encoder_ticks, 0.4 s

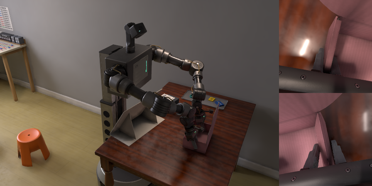R joints 83 13 -113 82 -54 -24 -27, 619 -109 42, 40 4 -92, 6 -100 -1, 30. L joints 80 12 -113 80 -57 -26 -18, 608 116 22, 38 3 -92, 8 -100 0, 10. Torso joints 744. Base. Camera 921 -1432 1184, -42 76 -50, 87 49 1
2989,2199,762,2979,1439,1770,1742,30,2963,2181,764,2960,1398,1747,1841,10,744,0,0,2048

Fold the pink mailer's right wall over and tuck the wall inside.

2984,2199,756,2969,1446,1760,1737,0,2953,2180,755,2958,1417,1723,1836,9,743,0,0,2048
